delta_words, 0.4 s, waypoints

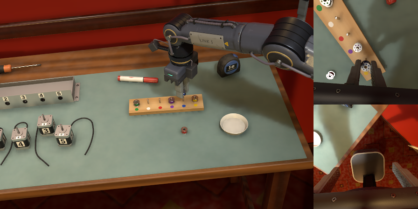R 372 662 1004, 0 100 0, 65 0 76, 110. L 13 884 943, 0 100 0, 57 0 82, 20. Camera 940, -5 70 71, 100 7 0

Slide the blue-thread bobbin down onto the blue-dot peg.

R right 0 tipaway 0 L down 10 tipaway 0 close 3
